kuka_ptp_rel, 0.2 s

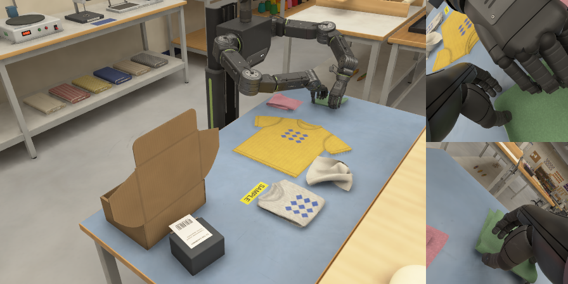R joints 78 34 -89 96 108 -45 -41, 484 12 23, -1 17 -98, -1 98 17, 34, tips 13 16 104, 18 62 105, 3 62 105, -11 63 102, -23 64 92. L joints 92 17 -104 66 118 -59 -50, 576 13 25, 0 17 -98, 0 98 17, 34, tips 13 -16 104, 18 -62 105, 3 -63 105, -10 -63 102, -24 -64 92. Torso joints 612. Base. Camera 1201 -1581 882, -56 63 -55, 76 65 -4

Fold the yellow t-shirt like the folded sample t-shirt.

R: PTP_REL {A1 -0.02, A2 0.36, A3 0.14, A4 0.19, A5 0.12, A6 -0.18, A7 -0.17}
R: GRIP(34.3)
L: PTP_REL {A1 -0.04, A2 -0.23, A3 0.07, A4 -0.16, A5 -0.06, A6 -0.02, A7 0.10}
L: GRIP(34.0)
